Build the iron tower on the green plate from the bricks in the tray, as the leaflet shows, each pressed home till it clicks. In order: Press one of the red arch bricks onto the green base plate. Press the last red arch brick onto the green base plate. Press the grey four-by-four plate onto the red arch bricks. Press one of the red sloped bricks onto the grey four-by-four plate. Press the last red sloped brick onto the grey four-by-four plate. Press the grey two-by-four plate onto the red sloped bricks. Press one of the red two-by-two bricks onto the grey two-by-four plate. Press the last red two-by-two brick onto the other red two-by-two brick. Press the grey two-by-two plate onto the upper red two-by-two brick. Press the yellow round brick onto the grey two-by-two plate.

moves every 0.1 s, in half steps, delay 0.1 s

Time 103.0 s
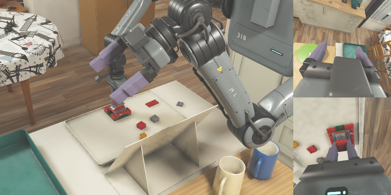C534 R474729576500600500442500581031e512602605 L481590391424558471454483587094e571634415

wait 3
R500502500
R500502500500500498500
R502504500
R500504500
R500506500
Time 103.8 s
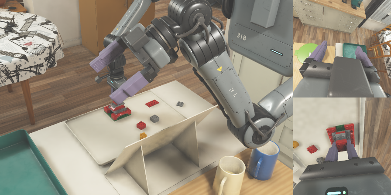C534 R474730576501600500442500581031e512603605 L481590390424558471454483587094e571634415

R500506500
R500510500
R500514500
R500518500
R500520500500500502500
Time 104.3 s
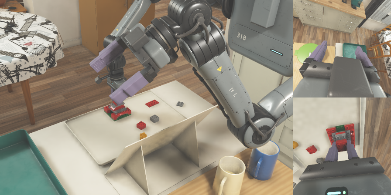C534 R474731576501600500442500581031e512604604 L481590391424558471454483587094e571634415

R500522500
hold
hold
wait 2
R502508498
R502498498
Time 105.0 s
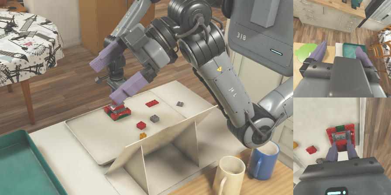C534 R474731576500600500442500581031e512604604 L481590391424558471454483587094e571634415

R500494500
hold
R500498500
hold
hold
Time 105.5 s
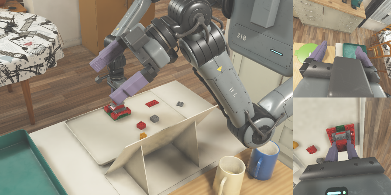C534 R474730576500600500442500581031e512603605 L481590391424558471454483587094e571634415

hold
R500502500
R500506500
hold
hold
R500500500500500500518
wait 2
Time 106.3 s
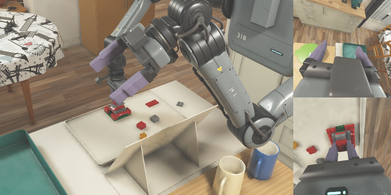C534 R474731576500600500442500581031e512603605 L481590391424558471454483587094e571634415

hold
hold
hold
R500498500
R500486500
R500468500
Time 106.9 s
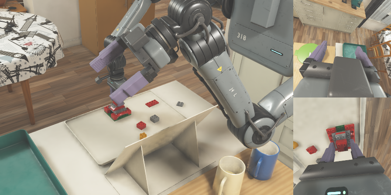C534 R474730575500600500442500581049e512602605 L481590390424558471454483587094e571634415

R504438497500498500500
R514418488500496500500
R539422465500492500500
R566440442500488500500
R582468428500484500500
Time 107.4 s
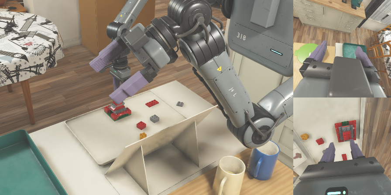C534 R480713570500600500438500579049e514590608 L481590391424558471454483587094e571634415

R586496424500482498500
R582530426498482498500
R571556436498486500500
R550578458500490500500
R527586477
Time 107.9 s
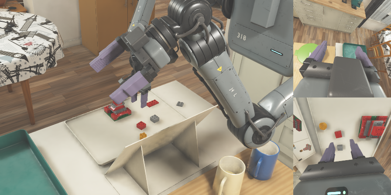C534 R502721551500600500427500568049e512601606 L481590390424558471454483587094e571634415

R511578491500498500500e495560479
R504564497e494542481
R498544500
R500526500
R500512500
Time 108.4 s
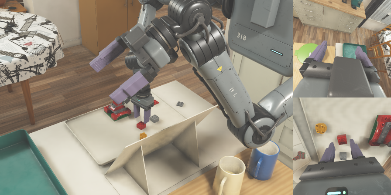C534 R504737550500600500426500567049e512612601 L481590391424558471454483587094e571634415

R500504500
hold
hold
R498506500
R496514498
R498524498
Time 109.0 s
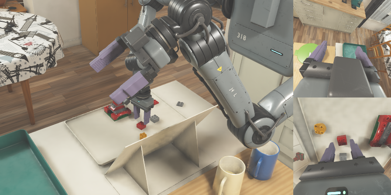C534 R503738549500600500426500567049e512613601 L481590391424558471454483587094e571634415

R500530498
R502528500
R500522500
R500514502
R500510502
